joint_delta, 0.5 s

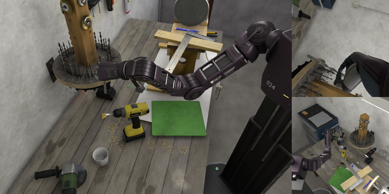R joints 45 12 0 89 -37 -77 -36, 609 -393 1318, 0 -90 -43, 100 -3 7, 1, tips 15 27 90, 16 43 91, 6 38 52, -8 36 47, -18 35 42. Torso joints 920. Camera 784 274 1875, -33 -61 -72, -88 48 0

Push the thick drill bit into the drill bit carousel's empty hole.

R517565535403496615436499t500503499i501495496m500500500r500500500l500500500 T501
